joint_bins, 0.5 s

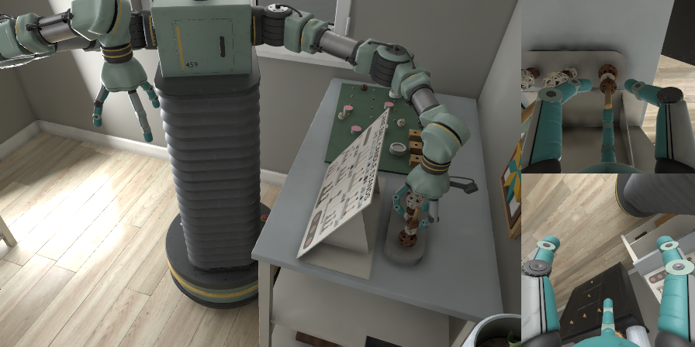R joints 105 37 -78 112 -119 133 120, 424 -157 371, 0 0 -100, 0 100 0, 142, tips 0 -82 147, 71 41 147, -71 41 147. L joints 84 52 -90 53 -121 101 -27, 569 513 147, 0 0 -100, 100 7 0, 55, tips 0 35 146, 31 -18 146, -30 -18 146. Torso joints 397. Base. Camera 1217 69 857, -76 6 -65, 9 100 0

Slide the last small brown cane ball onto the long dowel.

128 128 128 128 128 128 128 255 128 128 128 128 128 128 128 128 128 168 134 110 133 121 164 82 102 128 128 128 128 128 128 128 128 128 128 128 128 128
